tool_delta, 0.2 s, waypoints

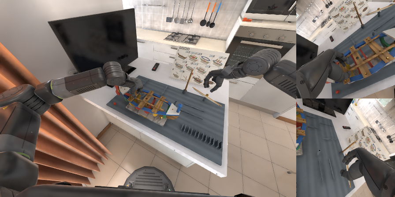R 337 357 413, -1 100 -1, -26 0 96, 24, tips 15 28 124, 23 66 125, 7 66 126, -10 40 66, -21 39 59. L -66 408 413, 1 100 0, -48 0 -88, 23, tips 15 -28 124, 24 -66 125, 6 -66 126, -9 -41 66, -21 -39 60. Base. Head 3 47. Camera 1487, 0 73 68, 100 0 0

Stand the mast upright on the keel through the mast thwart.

R491569488500500500500i500500501m500500500r500500500l500500499 L465491486499501499501t500501500i500500500m500500500l500500500 B500500500 E500500
